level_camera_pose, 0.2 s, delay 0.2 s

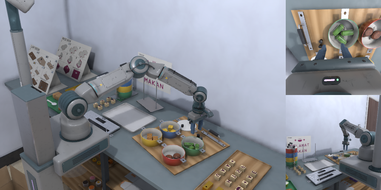R 303 974 1408, 0 100 0, -77 0 -63, 49. Base. Camera 1091, 0 47 88, 100 -1 0
R576743602500600500423500437049 B500500500

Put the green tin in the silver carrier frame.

R583748601500600501419500442049
